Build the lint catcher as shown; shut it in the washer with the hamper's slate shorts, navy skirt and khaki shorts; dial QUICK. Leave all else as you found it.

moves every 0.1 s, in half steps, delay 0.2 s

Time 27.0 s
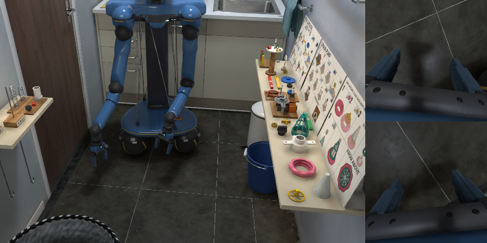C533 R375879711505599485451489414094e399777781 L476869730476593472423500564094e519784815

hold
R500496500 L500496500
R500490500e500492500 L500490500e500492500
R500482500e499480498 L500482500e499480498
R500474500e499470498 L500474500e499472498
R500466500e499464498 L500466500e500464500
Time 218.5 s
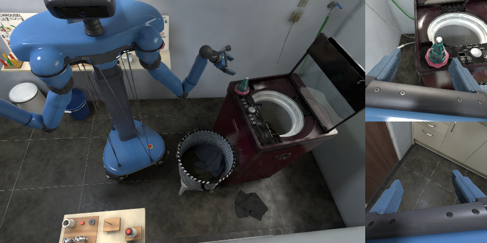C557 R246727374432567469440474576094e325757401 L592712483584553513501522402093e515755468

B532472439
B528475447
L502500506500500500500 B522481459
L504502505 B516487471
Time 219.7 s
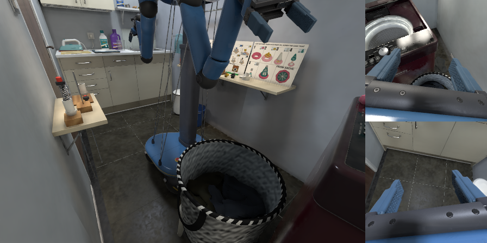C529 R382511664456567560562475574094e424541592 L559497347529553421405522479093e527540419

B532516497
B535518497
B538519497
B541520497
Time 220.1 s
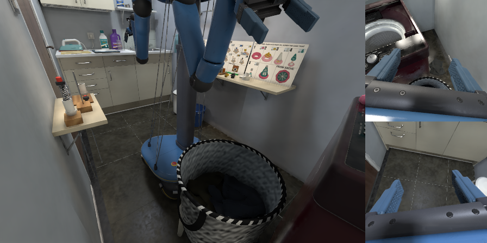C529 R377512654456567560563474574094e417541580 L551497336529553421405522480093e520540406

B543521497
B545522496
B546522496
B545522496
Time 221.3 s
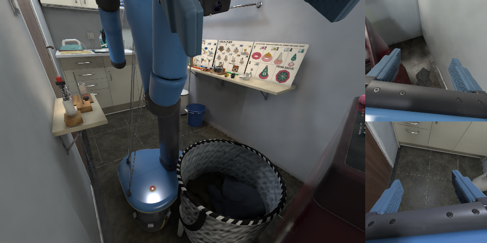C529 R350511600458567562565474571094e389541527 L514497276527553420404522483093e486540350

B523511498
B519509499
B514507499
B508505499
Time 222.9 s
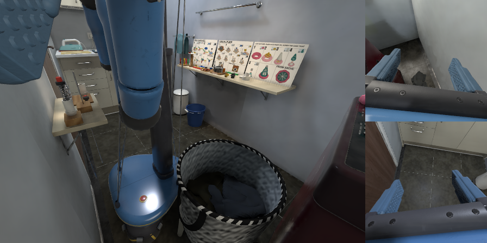C529 R342511586459567562566474571094e380541512 L503497260526553419404522484093e476540334

B491501488
hold
hold
hold
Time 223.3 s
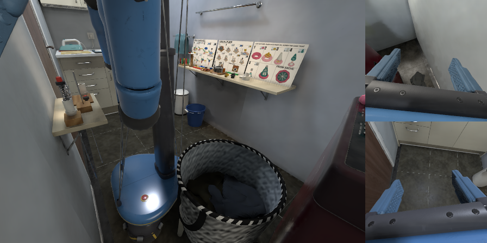C529 R351511591461567564568474569094e386541516 L500497260523553419403522487093e475540335

hold
hold
hold
hold
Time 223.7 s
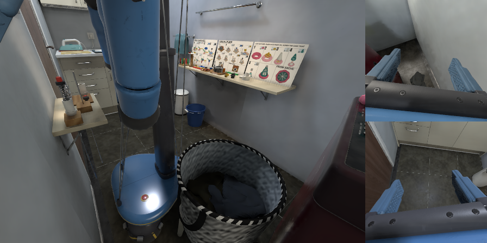C529 R350512590461567564568474569094e386541516 L499497259523553419403522487093e475540335

hold
hold
hold
R500504500 L500504500
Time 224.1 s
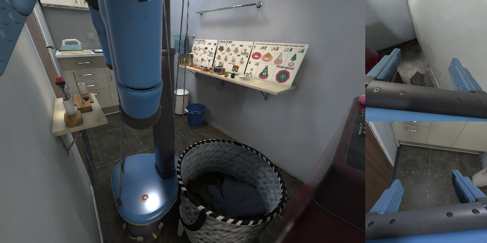C529 R351511591461567564568474569094e386541516 L500497260523553419403522487093e476540335

R502510500e500510500 L502510500e500510500
R502516500e500518502 L502516500e500518498
R500520500e499524504 L500522500e501524496
R498526500e500528502 L498526500e500528498
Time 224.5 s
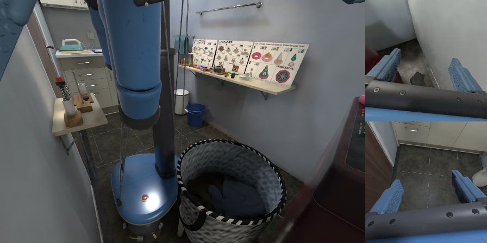C529 R350512591461567564568474569094e387542515 L500498260523553419403522487093e475541335

R498534500e500534500 L498534500e500534498
R500540500e500540498 L500540500e500540502
R502546500e503544496 L502546500e499544506
R502550500e503546492 L502550500e496546510
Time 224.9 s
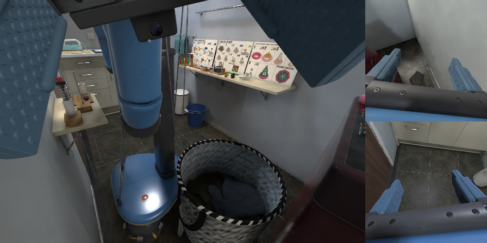C529 R350519591461567564568474569094e386549516 L500505260523553419403522487093e475548335

R500546500e501544494 L500546500e497544506
R500542500e500542498 L500542500e498542502
R500540500e500540500 L500540500e500540500
R500538500e500540502 L500538500e500540500
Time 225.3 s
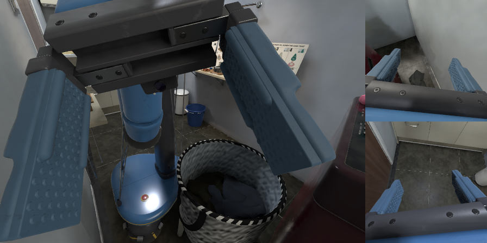C529 R350530591461567564568474569094e387559514 L500515260523553419403522487093e475558336

R500538500e500540502 L500538500e500540498
R500540500e500540500 L500540500e500540500
R500538500e500540500 L500538500e500540498
R500540500e500540500 L500540500e500540500
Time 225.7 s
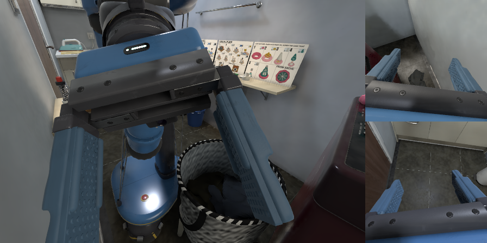C529 R350539591461567564568474569094e387568514 L500524260523553419403522487093e475567336

R500540500e500540502 L500538500e500540498
R500540500e500540500 L500540500e500540500
R500540500e500540500 L500540500e500540500
R500538500e500540502 L500538500e500540498
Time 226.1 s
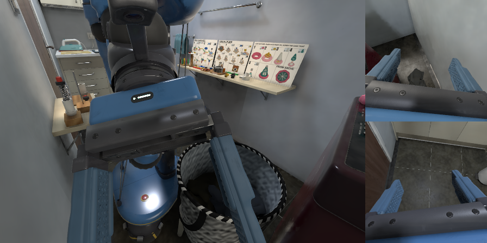C529 R350548591461567564568474569094e387577514 L500533260523553419403522487093e475576336

R500540500e500540500 L500540500e500542500
R500540500e500540500 L500542500e500542502
R500540500e500540500 L500540500e500540500
R500538500e500540502 L500538500e500538498
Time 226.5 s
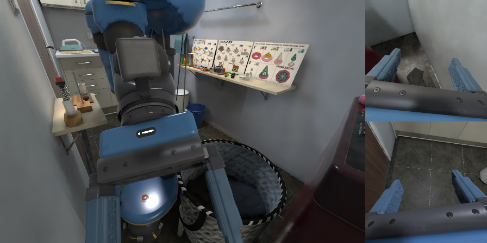C529 R350555591461567564568474569094e387586514 L500541260523553419403522487093e475585336

R500542500e500540500 L500540500e500542500
R500540500e500542500 L500540500e500542500
R500538500e500540502 L500540500e500540498
R500540500e500540500 L500540500e500542500
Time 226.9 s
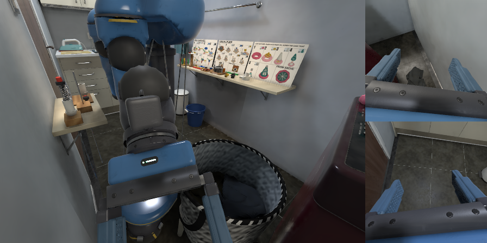C529 R350566591461567564568474569094e387595514 L500551260523553419403522487093e475594336

R500540500e500540500 L500540500e500540500
R500542500e500540498 L500542500e500540502
R500540500e500540500 L500540500e500540500
R500540500e500540500 L500540500e500540500
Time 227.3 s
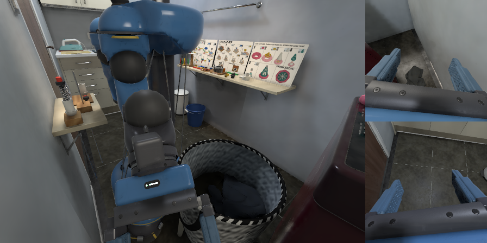C529 R350575591461567564568474569094e387604514 L500560260523553419403522487093e475603336

R500538500e500538502 L500536500e500538498
R500538500e500538502 L500538500e500538498
R500538500e500540502 L500538500e500540500
R500540500e500540498 L500542500e500542502
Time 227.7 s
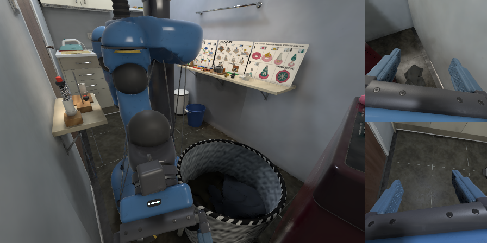C529 R350583591461567564568474569094e387613514 L500568260523553419403522487093e475612336

R500540500e500540500 L500540500e500540500
R500540500e500540500 L500540500e500540498
R500538500e500540502 L500538500e500540498
R500540500e500540502 L500538500e500540500
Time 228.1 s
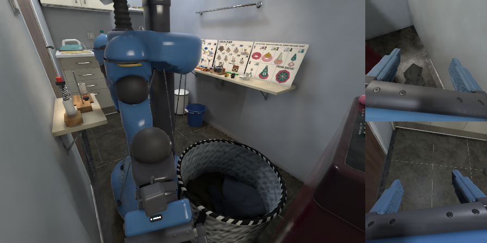C529 R350593591461567564568474569094e387622514 L500579260523553419403522487093e475621336

R500540500e500540500 L500540500e500540500
R500540500e500540500 L500540500e500540500
R500538500e500540502 L500538500e500540498
R500534500e499538506 L500534500e503536494
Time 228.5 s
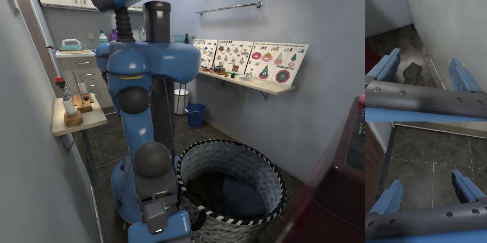C529 R350601591461567564568474569094e387631514 L500586260523553419403522487093e475630336

R500526500e496534510 L500528502e504532490
R500520500e499524506 L500522502e503524494
R500514500e500516502 L500514500e500516498
R500510500e500508498 L500508498e500508500
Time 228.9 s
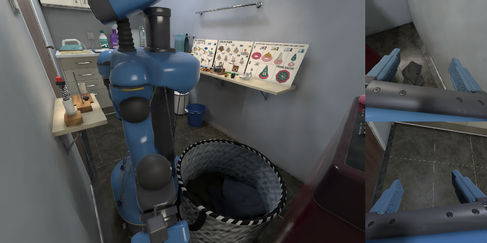C529 R350609591461567564568474569094e386639516 L500595260523553419403522487093e475638335

hold
hold
hold
R500506500 L500506502
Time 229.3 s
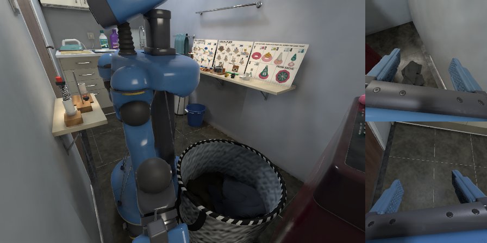C529 R350611591461567564568474569094e386641516 L500597260523553419403522487093e475640334

R500514500e500514500 L500514502e500514500
R500524500e500526502 L500524500e501526496
R500532500e500534502 L500534500e501534496
R500540500e500540498 L500540500e500540502
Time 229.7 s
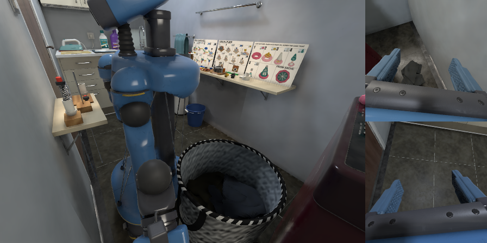C529 R350614591461567564568474569094e386643515 L500599260523553419403522487093e475641335

R500550500e503546492 L500550500e496546510
R500550500e503546492 L500550500e497546508
R500546500e503544496 L500546500e499544504
R500542500e500542500 L500542500e500542500
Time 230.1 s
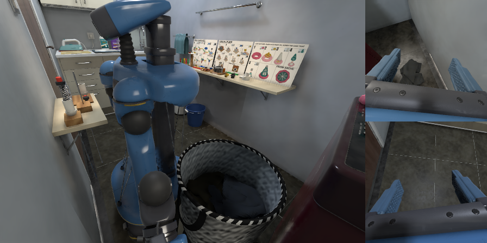C529 R350624591461567564568474569094e387651515 L500609260523553419403522487093e475650336

R500540500e500542500 L500540500e500542500
R500540500e500540500 L500540500e500540500
R500538500e500540502 L500538500e500540498
R500540500e500540502 L500540500e500540498
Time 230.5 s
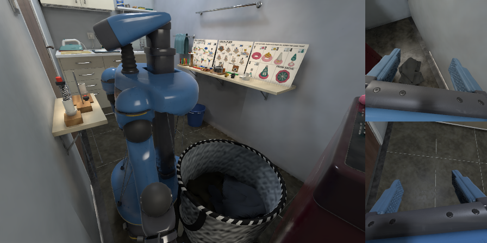C529 R350633591461567564568474569094e387661514 L500619260523553419403522487093e475660336

R500542500e500542500 L500542500e500542500
R500542500e500542500 L500542500e500542500
R502540500e500540500 L500540500e500540500
R502538500e500540500 L500540500e500540500
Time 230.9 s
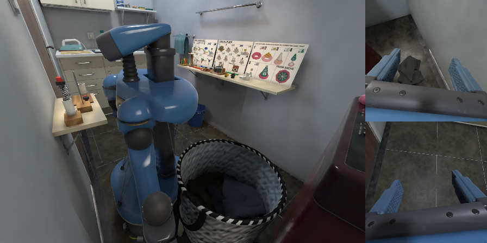C529 R350642591461567564568474569094e387670514 L500628260523553419403522487093e475669336

R500542500e500542498 L500542500e500542502
R500542500e500542498 L500542500e500542500
R500540500e500540502 L500538500e500540498
R500540500e500540502 L500540500e500540498
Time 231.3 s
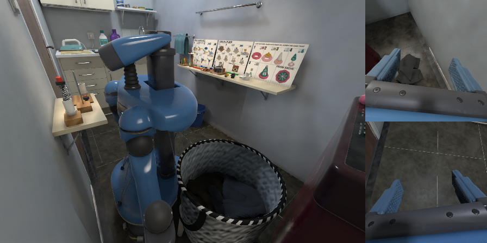C529 R350652591461567564568474569094e387680514 L500637260523553419403522487093e475679336

R500540500e500540502 L500540500e500540498
R500534500e497538506 L500534500e503538494
R500524500e496530510 L500524500e506530489
R500514500e497518506 L500514500e503518492
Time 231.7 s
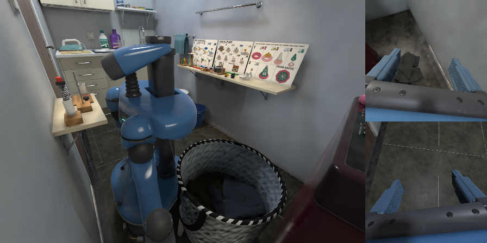C529 R350661591461567564568474569094e387689514 L500646260523553419403522487093e475688336

hold
hold
hold
hold
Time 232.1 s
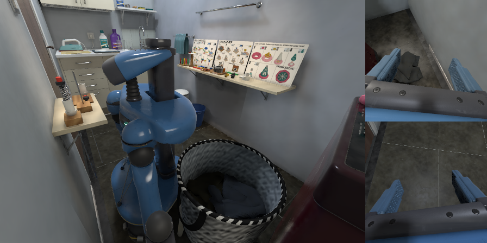C529 R350663591461567564568474569094e386693516 L500648260523553418403522487093e476692334

hold
L522536479505502495500
L543572458508504487500
L549586451510504486500
L549584451510504486500
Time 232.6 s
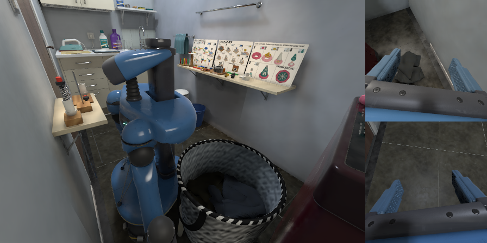C529 R350663591461567564568474569094e386693516 L503654257524555420404525489093e475693336

L550584454509504485500
L550584454509502485500
L548584453510502486500
L548584455510504486500
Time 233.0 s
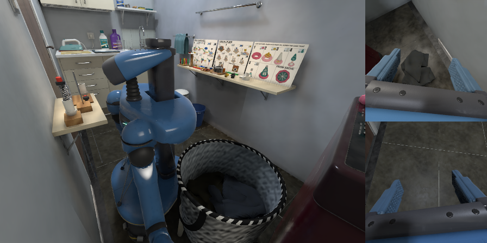C529 R350663591461567564568474569094e386693516 L514672246527558423407536494093e475696341

L545584461510506486500
L540586466511508484500
L535586473511510484500
L530586481513510484493
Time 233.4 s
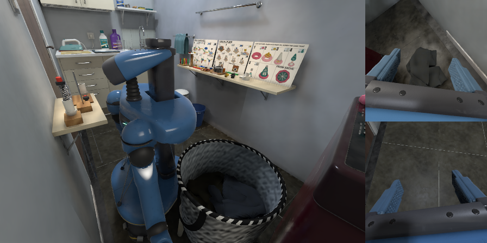C529 R350663591461567564568474569094e386693516 L524691236531561427411546501093e475695341

L522586489513512482500
L517588497513516480486
L513590504515516480500
L508590511515518480484
